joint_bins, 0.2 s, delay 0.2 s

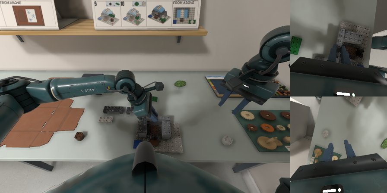R joints 108 71 -97 125 -81 95 -76, 357 -290 157, 1 -1 -100, 78 63 0, 35. L joints 76 28 -87 109 -96 62 -15, 381 -41 56, -4 -49 -87, -100 8 0, 14. Torso joints 309. Base. Head 0 46. Camera 110 0 459, 70 0 -72, 0 -100 0

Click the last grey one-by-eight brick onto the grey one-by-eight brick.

128 128 128 128 128 128 128 82 126 128 127 127 127 127 127 0 128 128 128 128 128 128
